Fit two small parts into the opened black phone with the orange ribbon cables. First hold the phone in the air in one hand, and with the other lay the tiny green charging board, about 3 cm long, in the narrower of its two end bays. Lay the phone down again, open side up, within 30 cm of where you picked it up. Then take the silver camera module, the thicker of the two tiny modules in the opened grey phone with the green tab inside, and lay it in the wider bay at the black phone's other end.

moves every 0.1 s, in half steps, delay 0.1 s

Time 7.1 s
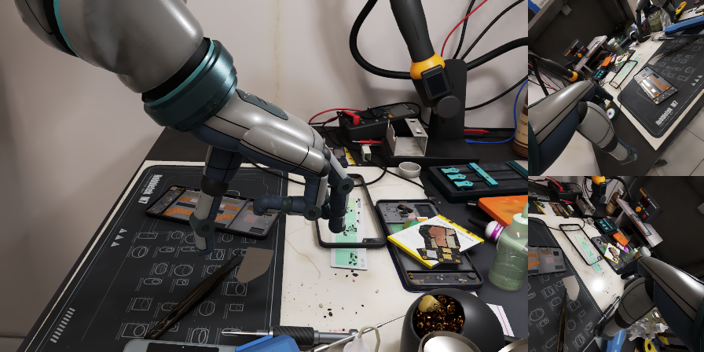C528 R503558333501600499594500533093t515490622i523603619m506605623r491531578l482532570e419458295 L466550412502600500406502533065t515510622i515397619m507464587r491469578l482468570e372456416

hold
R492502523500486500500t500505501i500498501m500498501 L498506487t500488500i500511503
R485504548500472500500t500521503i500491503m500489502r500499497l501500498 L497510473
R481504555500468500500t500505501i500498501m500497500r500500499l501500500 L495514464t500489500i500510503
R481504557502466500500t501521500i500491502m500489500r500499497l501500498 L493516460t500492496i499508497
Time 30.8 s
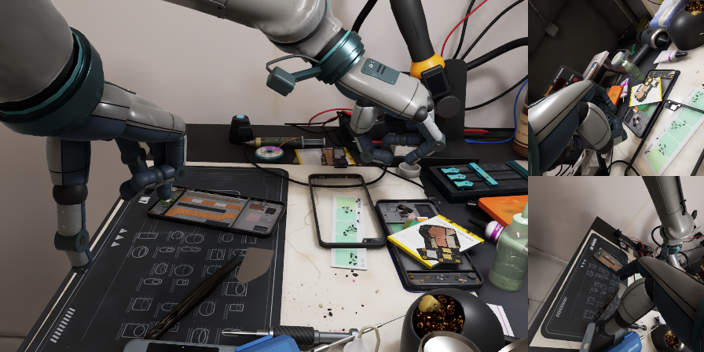C528 R472555331500600502533498594090t515495622i523599621m506600623r492532578l482532570e419482239 L542568376523597509411517541000t518466604i519438605m506464587r492469579l482467571e427509387

hold
hold
L498498502
hold
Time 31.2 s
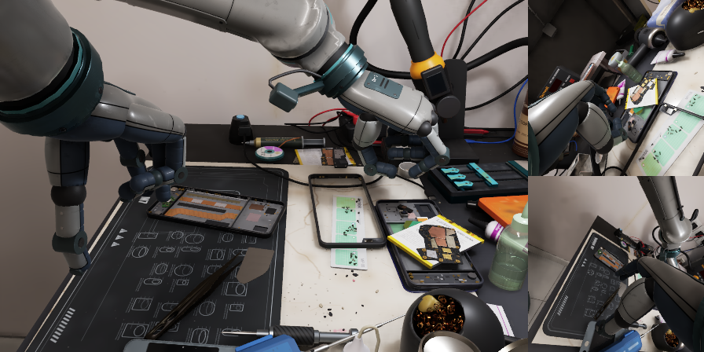C528 R472555331500600502533499594090t515495622i523599621m506600623r492532578l482532570e420481239 L542570375523597509411517541000t518466604i519438605m506464587r492469579l482467571e427510387

hold
L500506500511510496500
L498510498522518490500
L498512498525522488500
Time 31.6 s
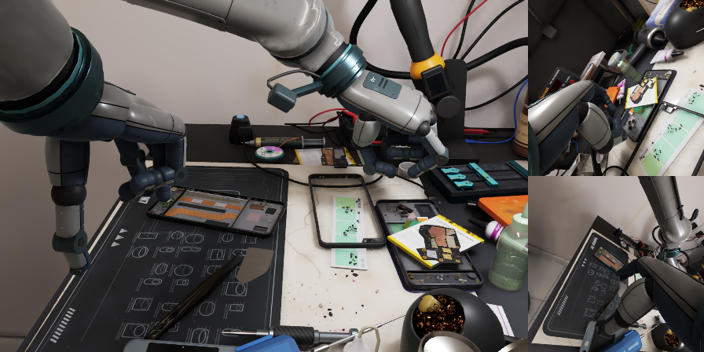C528 R472555331500600501533499594090t515495622i523599621m506600623r492532578l482532570e420481239 L542571375526596514413517547000t518466604i519438605m506464587r492469579l482467571e426508387

L498512498525522488500
L500514498525520488500
L500514498525520488500
L500514498524522490500
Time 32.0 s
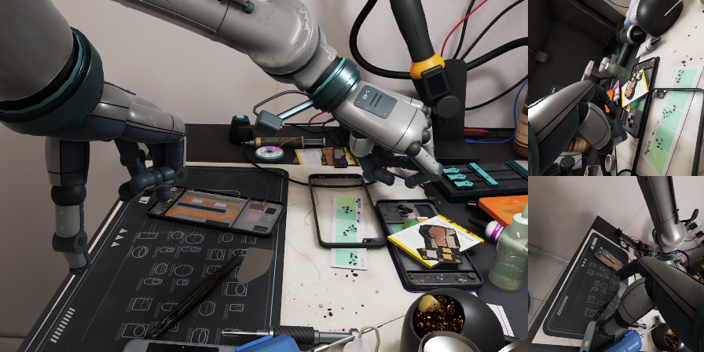C528 R472555331500600501533499594090t515495622i523599621m506600623r492532578l482532570e420481239 L543573375537589526423513563000t518466604i519438605m506464587r492469579l482467571e426507387

L500512498524522490500
L502512498525520488500
L504512499525520488500
L504514499525522488500
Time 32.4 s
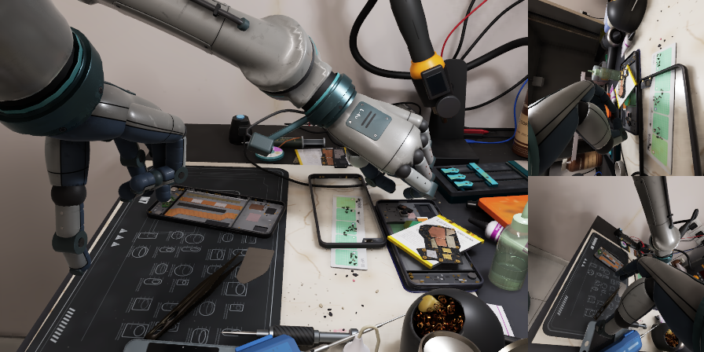C528 R472555331500600501533499594090t515495622i523599621m506600623r492532578l482532570e420481239 L544575375549580535436506576000t518466604i519438605m506464587r492469579l482467571e426508388

L504514499523520488500
L504520499516512493500
L504526499
L504518499
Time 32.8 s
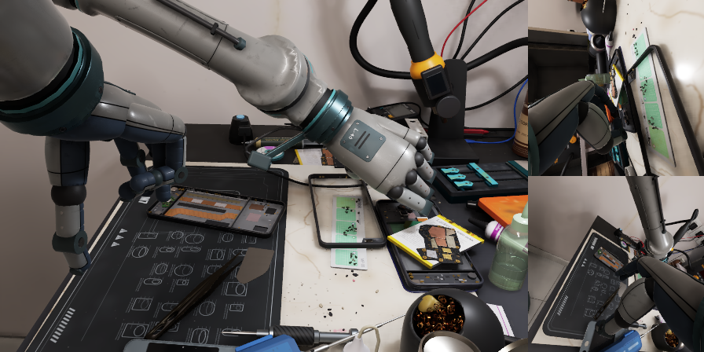C528 R472555331500600501533499594090t515495622i523599621m506600623r492532578l482532570e420481239 L545579375558571540445498584000t518466604i519438605m506464587r492469579l482467571e427511389

L502506500500502500500
hold
L498500500500500500500
hold
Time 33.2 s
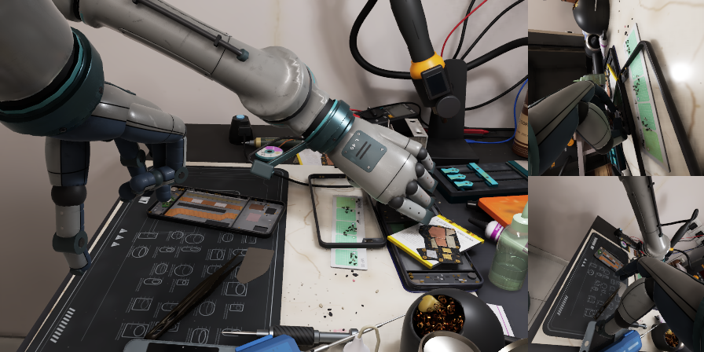C528 R472555331500600501533499594090t515495622i523599621m506600623r492532578l482532570e420481239 L545580375559571539446498584000t518466604i519438605m506464587r492469579l482467571e427512390

hold
hold
L500502500
L500504500
hold
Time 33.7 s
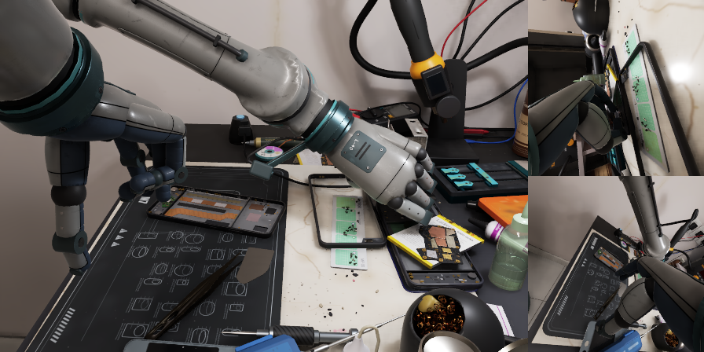C528 R472555331500600501533499594090t515495622i523599621m506600623r492532578l482532570e420481239 L545581375559571539446498584000t518466604i519438605m506464587r492469579l482467571e427512390

hold
hold
L500502500
hold
hold
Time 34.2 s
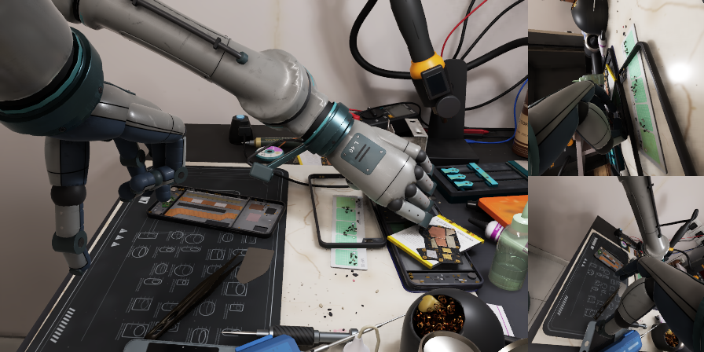C528 R472555331500600501533499594090t515495622i523599621m506600623r492532578l482532570e420481239 L545581375559571539446498584000t518466604i519438605m506464587r492469579l482467571e427513390

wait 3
L500502500
hold
hold
Li500499500
Li499499500
L500502500
hold
hold
L500500500
Lt500495500i501504500
Li501504499
Li501505499
Li501505499
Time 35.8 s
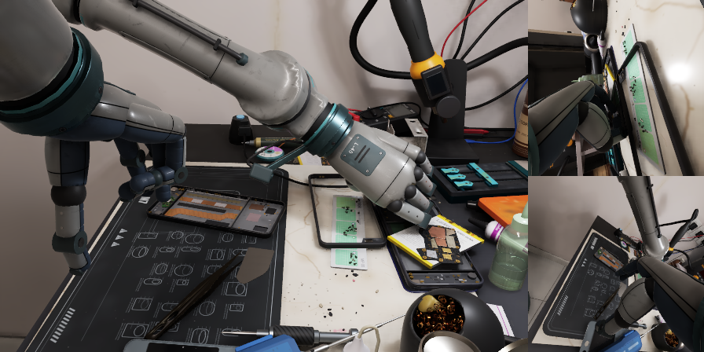C528 R472555331500600501533499594090t515495622i523599621m506600623r492532578l482532570e420481239 L545582375559571539446498584000t518462604i519441604m506464587r492469579l482467571e427513390

Lt499499500
L500498500i499500500
Lt500500498i500502499m500501499r500500498l500500499
Lt501497497i501505497m500502496r500501496l501501496
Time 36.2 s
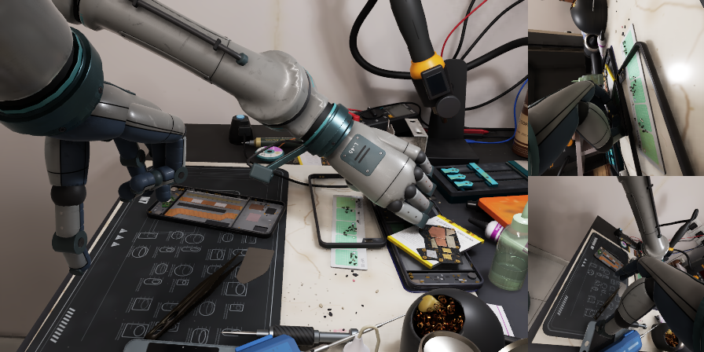C528 R472555331500600501533499594090t515495622i523599621m506600623r492532578l482532570e420481239 L545581375559571539446498584000t517461604i519444604m506464587r492469579l482467570e427513390

Lm500502496
Lt500497499m500502496r500501496l501501496
Li500503499m501502496r500501496l501501496
Lt500497499m501502496r500501496l501501496
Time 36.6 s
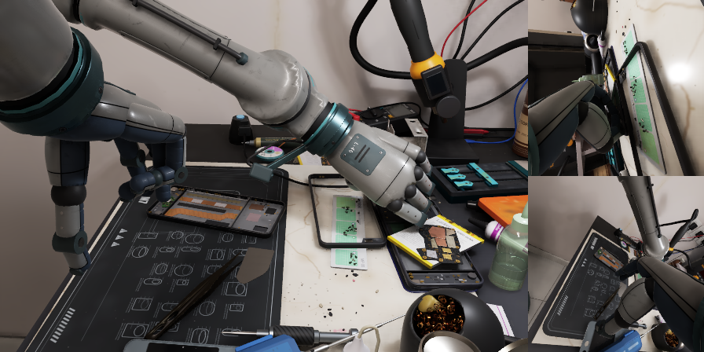C528 R472555331500600501533499594090t515495622i523599621m506600623r492532578l482532570e420481239 L545581375559571539446498584000t518460603i520448602m506466582r492470574l483469566e427513390

Lm500501496r500501496l501500496
Lt500498500i500501499m500501496r500501496l501500497
Lm500500497r500500496l500500499
L500498500498498502500m500499499r500500498l500500501
L502492500489490506500t501500500i500499500m500499502r500500501l500500502
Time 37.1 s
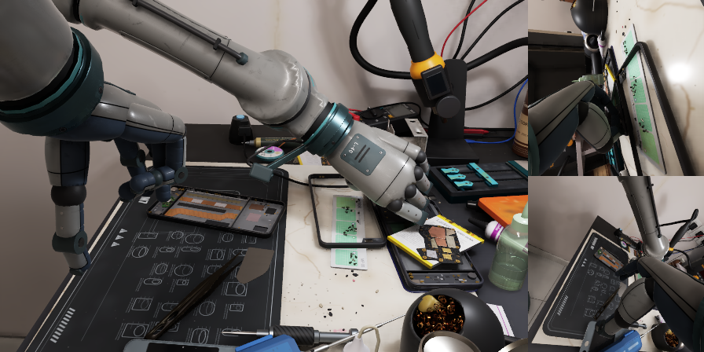C528 R472555331500600501533499594090t515495622i523599621m506600623r492532578l482532570e420481239 L545581375558571539446498584000t517459603i520448602m507468577r492471569l483469561e427513389

L502482500480482508500t500504502i499494501m500498505r500500504
L502478500476480510500t500506501i499492502m500498506r500500505l499499508
L502478502475478512500t500506500i499493502m499497505r499500505
L502480502475478512500m499499503r499499503
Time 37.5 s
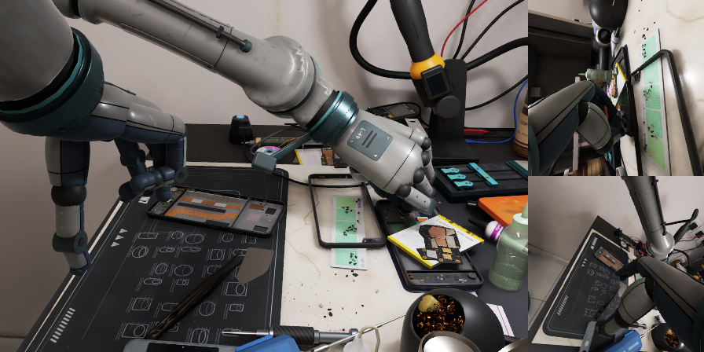C528 R472555331500600501533499594090t515495622i523599621m506600623r492532578l482532570e420481239 L545578375549580535435507576000t517464604i519441604m507465582r492471574l482469566e427512387

L502480500473478511500m500499503r500499502
L500480502473478511500r500499501l500499502
L497482504475478512500m500499502r500499501l500499502
L497480504475478512500
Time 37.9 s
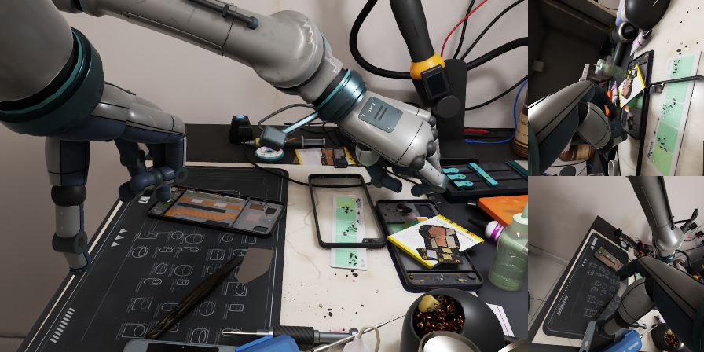C528 R472555331500600501533499594090t515495622i523599621m506600623r492532578l482532570e420481239 L545574375536590525422514561000t518466604i519439605m507464585r492469577l482468569e427512387

L496482501475480512500
L491484502475478512500m500500501
L491486504476480510500
L494490501485488505500
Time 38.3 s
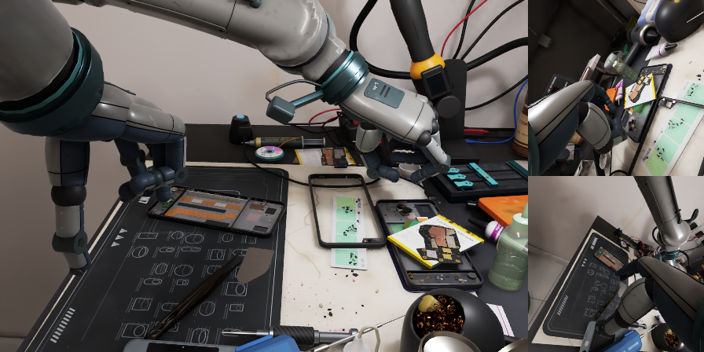C528 R472555331500600501533499594090t515495622i523599621m506600623r492532578l482532570e420481239 L543570375525596513412517545000t518466604i519439605m506463587r491469578l481468570e427510387

L498498500495496503500
hold
hold
L498504500511510494500i500499500
